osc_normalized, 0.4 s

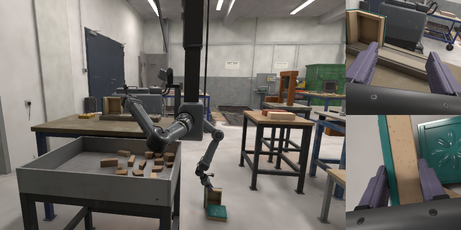R -206 -164 172, -55 -6 -83, 3 99 -10, 44. L 430 136 1003, 27 -96 0, -96 -27 1, 72. Base. Camera -9 1448 1141, 10 -98 -18, -99 -10 1

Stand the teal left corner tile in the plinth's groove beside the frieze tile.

[-0.081, -0.312, 0.031, 0.052, -0.008, -0.075, 0.27, 0.000, 0.000, 0.000, 0.000, 0.000, 0.000, -0.54, 0.000, 0.000, 0.000]
